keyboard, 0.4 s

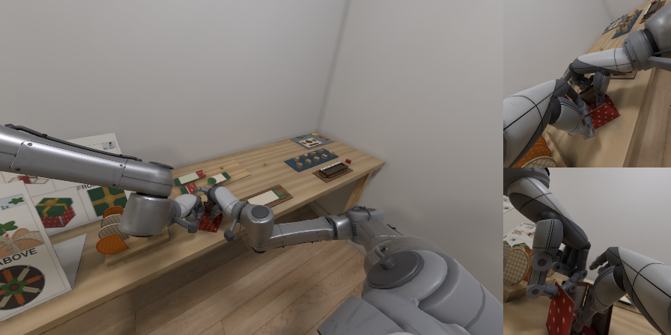R -172 448 420, -71 65 28, -39 -69 61, 73, tips 9 -10 133, 16 112 134, 7 47 80, -11 44 71. L -178 458 355, 2 99 12, -12 12 -99, 0, tips 19 -45 122, 20 -58 123, 7 -48 68, -11 -47 60. Base. Camera 513, 0 56 83, 100 0 0

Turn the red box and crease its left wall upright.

R> d8 r8 s1 q1 thumb 0 -1 0 L> thumb 0 0 -1
